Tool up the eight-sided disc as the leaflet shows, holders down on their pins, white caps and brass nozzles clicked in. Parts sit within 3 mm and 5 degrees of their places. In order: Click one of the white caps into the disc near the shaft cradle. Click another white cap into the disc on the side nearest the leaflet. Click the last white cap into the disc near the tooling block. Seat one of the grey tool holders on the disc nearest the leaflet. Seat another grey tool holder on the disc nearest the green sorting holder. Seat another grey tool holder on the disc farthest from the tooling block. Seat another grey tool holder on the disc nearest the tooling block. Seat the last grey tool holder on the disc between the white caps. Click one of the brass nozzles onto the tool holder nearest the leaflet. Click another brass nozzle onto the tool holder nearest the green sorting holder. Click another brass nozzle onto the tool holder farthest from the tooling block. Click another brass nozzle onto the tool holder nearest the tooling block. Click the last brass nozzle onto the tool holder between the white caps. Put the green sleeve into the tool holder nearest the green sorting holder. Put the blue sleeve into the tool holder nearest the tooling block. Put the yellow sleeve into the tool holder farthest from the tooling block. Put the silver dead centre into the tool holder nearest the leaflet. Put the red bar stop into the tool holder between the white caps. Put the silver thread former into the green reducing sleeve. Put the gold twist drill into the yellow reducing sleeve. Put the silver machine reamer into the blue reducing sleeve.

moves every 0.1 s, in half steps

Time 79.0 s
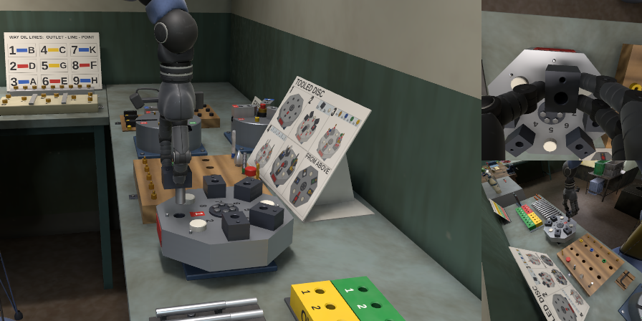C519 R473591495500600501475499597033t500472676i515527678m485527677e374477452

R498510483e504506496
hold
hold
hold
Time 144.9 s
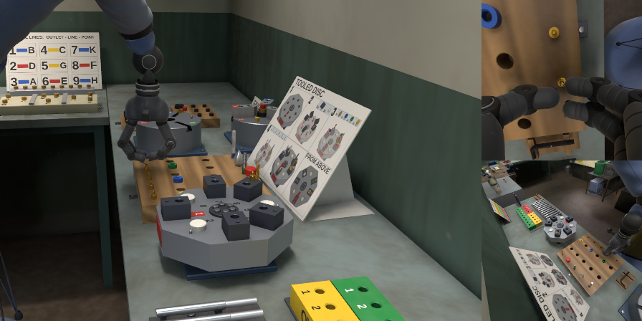C519 R442619589497600499400497495000t500488657i515511659m485511658e434485491

R496504501t500506496i500494497m500494497
Rt500497503i500502502m500502502
hold
Rt500497503
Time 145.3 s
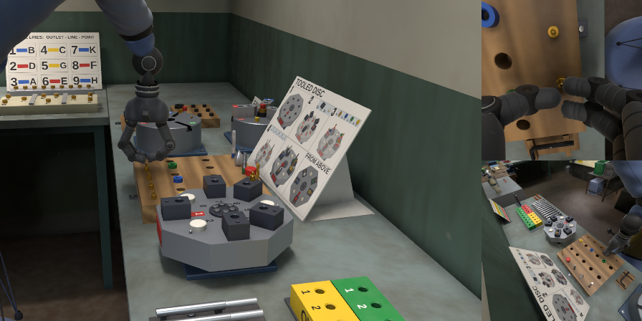C519 R442619589497600500400497495001t500487658i515511660m485511659e434485492

hold
Ri500501500
R500500500
R500504500
R497508500
R497510500
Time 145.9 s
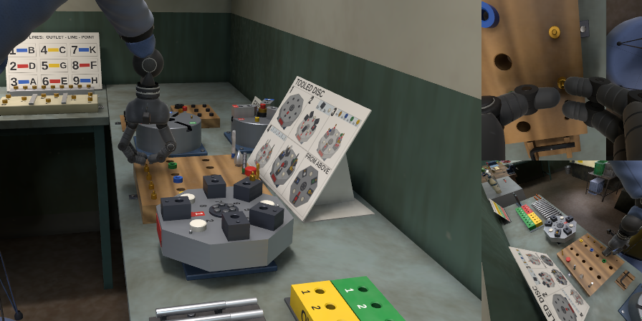C519 R443621589497600500400497495003t500487659i515512660m485512660e435486492

R497508500
R497506500
hold
hold
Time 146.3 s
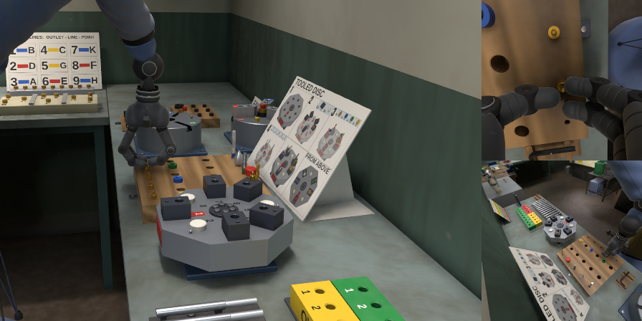C519 R443622589497600500400497495003t500487658i515512660m485512660e436486492

hold
R497496503
R497494503
hold
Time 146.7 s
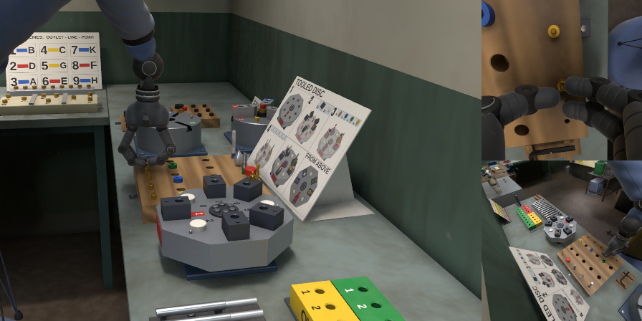C519 R443622589497600500400497495003t500487659i515512660m485512660e436486493

hold
R497498500
R497500500
hold
hold
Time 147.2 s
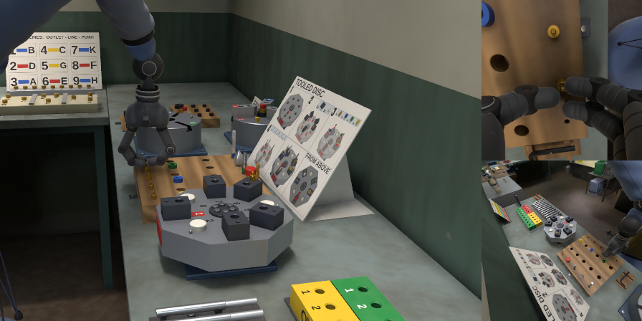C519 R443622589497600500400497495003t500487659i515512660m485512660e436486493

hold
hold
hold
Rt500505500i500495500m500495500
hold
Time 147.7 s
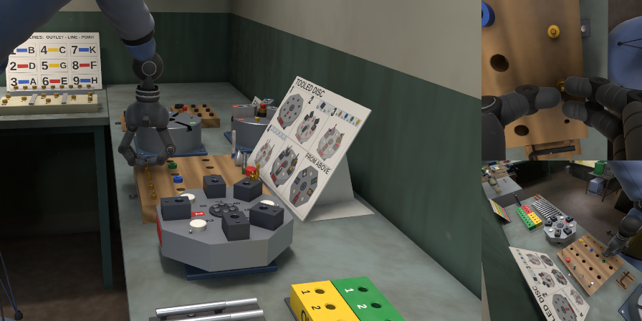C519 R443622589497600500400497495000t500489659i515510660m485510660e436486493

Ri500495500
Rt500501499i500499499m500500499
R496500501t500502498i500498498m500500499
hold
Rt500504498i500496498m500498499
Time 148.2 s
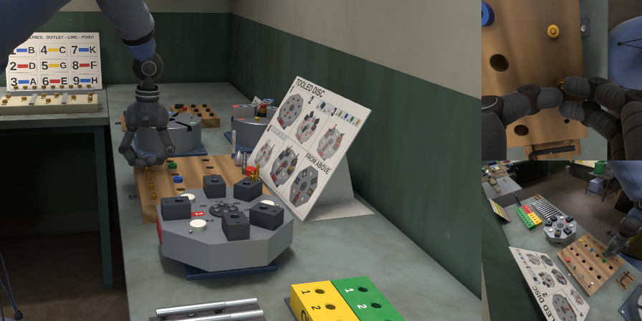C519 R442622589497600500400497495000t500489659i515510660m485508659e436486493

R497492500
R497478500m500499500
R499462499t500503498
R502446496
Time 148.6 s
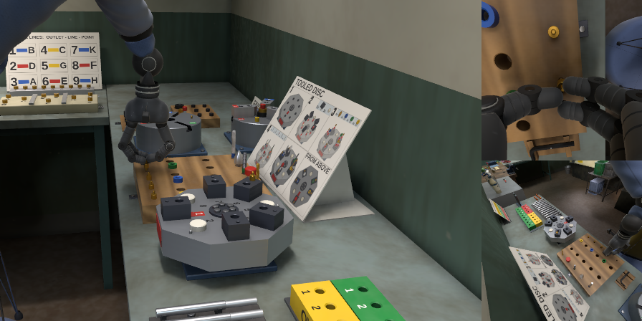C519 R443618589497600500400497495000t500490659i515510661m485506659e433485491

R515436481500498500500
R531430457
R546436438500496500500
R555446427
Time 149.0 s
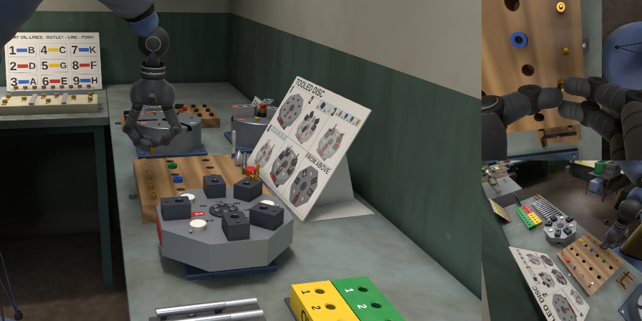C519 R449605581497600501400497493000t500490659i515510661m485506659e424485479

R559458420497496500500e456506448
R560466418497494500500e447478467
R562472417499494499500e437450488
R562476414497496497500e445458491
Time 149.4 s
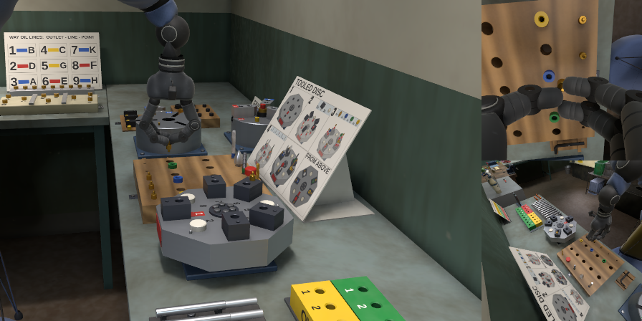C519 R462598563496600501401496489000t500490659i515510661m485506659e413481471

R563478413497496497500e464486485
R565484411499494499500e478502482
R565488411499494499500
R565488411497496497500
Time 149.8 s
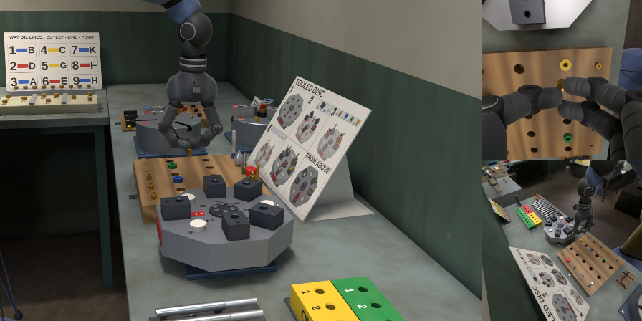C519 R476594545496600501401496485000t500490659i515510661m485506659e406480467

R563488413496496498500
R563490413496496498500
R565492411497494497500
R565494411
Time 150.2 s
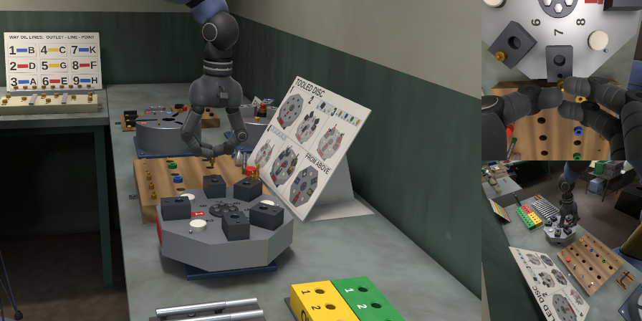C519 R490593526496600500402496482000t500490659i515510661m485506659e404479466

R565496411499496499500
R565496411499494499500
R565498411497494497500
R563500410497496497500
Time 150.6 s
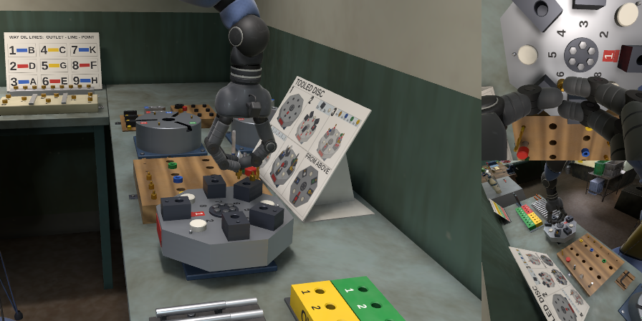C519 R505593507496600501402496478000t500490659i515510661m485506659e407480468

R563504413497496497500
R562506414497494497500
R550512428
R533516453
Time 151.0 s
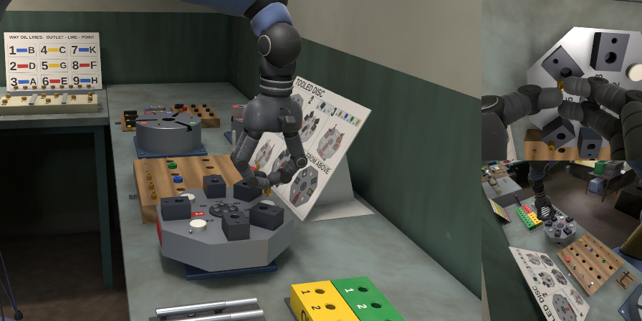C519 R518594490496600500403496475000t500490659i515510661m485506659e413481471

R516514476
R505506490
R499498499499498499500
hold
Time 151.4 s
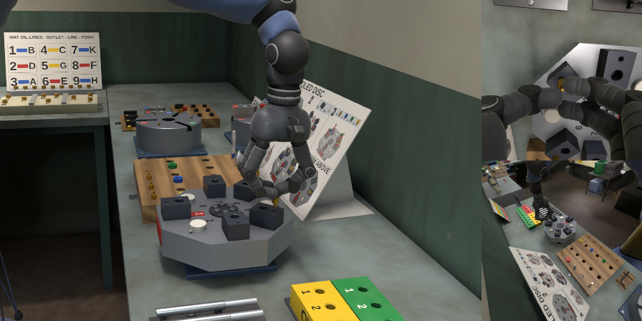C519 R520597486497600500403497475000t500490659i515510661m485506659e415483471

hold
R497502500
R494506500
R494506500
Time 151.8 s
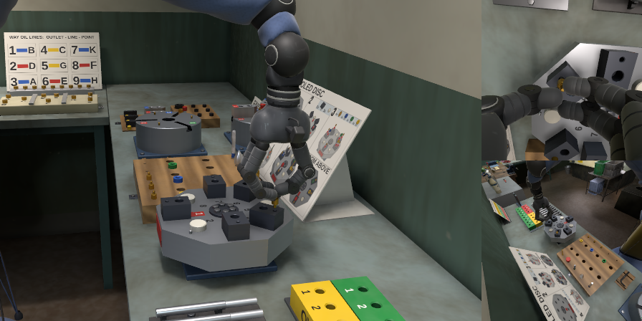C519 R520597487497600499403497474000t500490659i515510661m485506659e415483471

R497502500
R497500500
R496500501
R496502501
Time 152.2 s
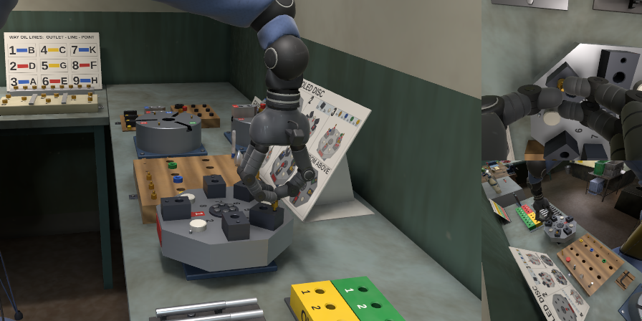C519 R520599486497600499403497474000t500490659i515510661m485506659e415484471

R499502501
hold
R499500501
R499500501
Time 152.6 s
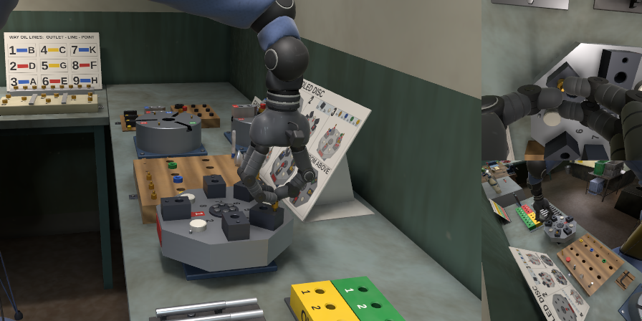C519 R520599487497600499403497474000t500490659i515510660m485506659e415484471

R499500501
hold
hold
R497504500
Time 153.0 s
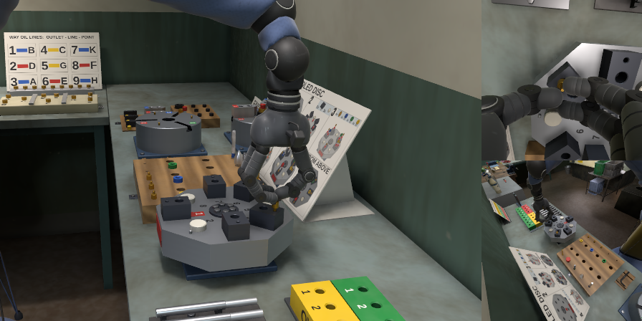C519 R520599487497600499403497474000t500490659i515510660m485506659e415484471

R497510500
R497516500
R497522500
R497530500
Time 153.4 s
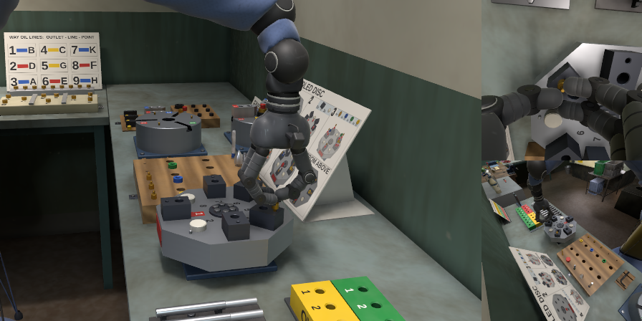C519 R520601487497600499403497474000t500490657i515511659m485506659e416485471

R497532500
R497530500
R496522501
R496512501
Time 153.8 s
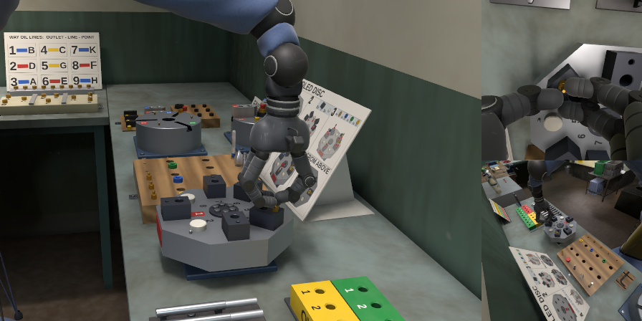C519 R520602487498600499403497474000t500490656i515512658m485506659e417486470

R496502501
R496498501
R496496501
hold
R497498500
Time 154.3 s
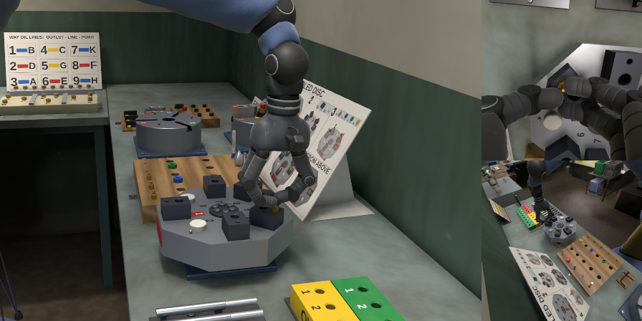C519 R520601487497600499403497474000t500490658i515511660m485506659e416485470

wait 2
R497498500t500502499i500498499
R497496500t500500499i500499500
Rt500498500i500502500m500502500
R497492503t500497500m500503500
R491480508t500498500
R481468521m500502500
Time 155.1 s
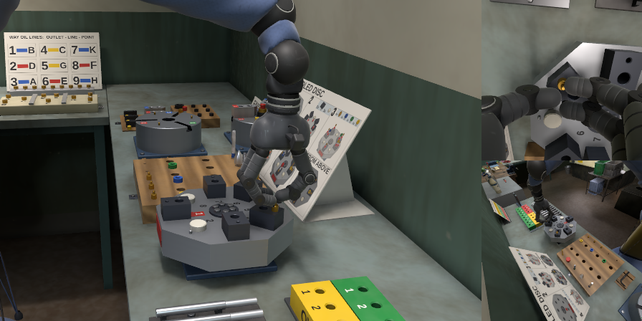C519 R520600487497600499403497474000t500488658i515512660m485509659e415484471

R458468545t500499500m500503500
R439476569m500503501
R428484584
R427490588
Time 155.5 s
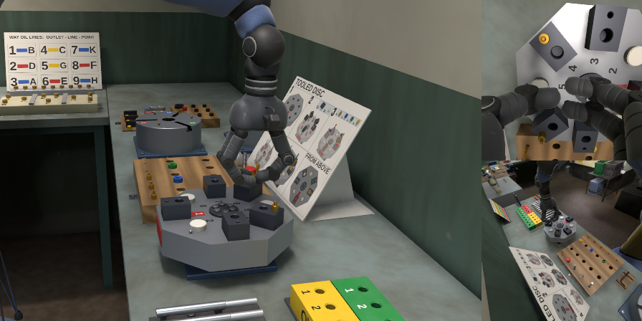C519 R509595500498600499403497474003t500487658i515513660m485512660e408480468

R425496587
R425498587
R424500588
R424502588
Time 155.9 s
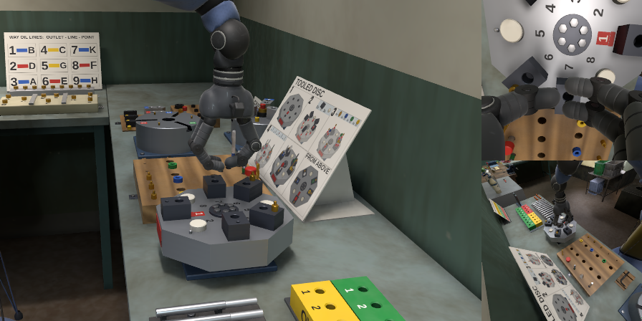C519 R493596519498600499403497474003t500487658i515513660m485512660e403480465

R425504587
R425506587
R424510588
R424512588
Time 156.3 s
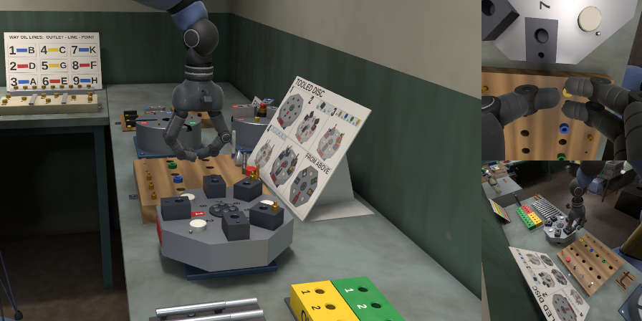C519 R477598537498600498403497474003t500487658i515513660m485512660e404480464

R425514587
R427516586
R427520586e532506519
R427526586e536504527
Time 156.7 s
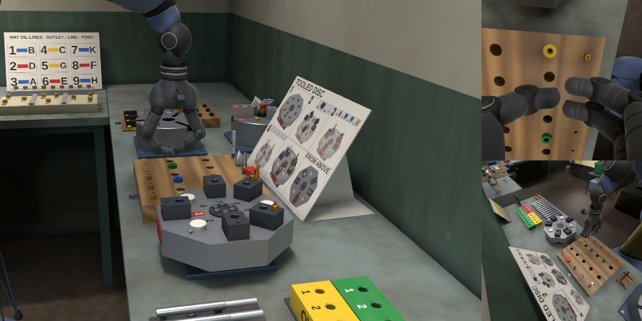C519 R462602555498600498403497474003t500487658i515513660m485512660e409480468

R427534583
R433542577
R446552562
R460558546
